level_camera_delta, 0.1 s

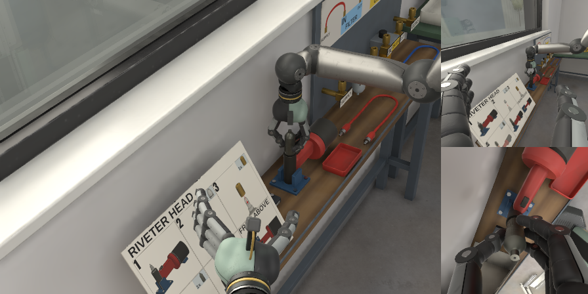R 114 977 1226, -1 100 1, 100 1 -8, 23, tips 0 -20 145, 23 12 145, 0 21 147, -23 12 145. L -10 643 634, 1 7 100, 98 21 -2, 126, tips 0 76 145, 23 -74 147, 0 -74 147, -23 -74 147. Base. Camera 1127, -5 62 78, 100 8 0

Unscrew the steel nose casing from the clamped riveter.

R501500501499482499486t500501500i500499499m500501500r500499500 L500500500500500500500 B500500500
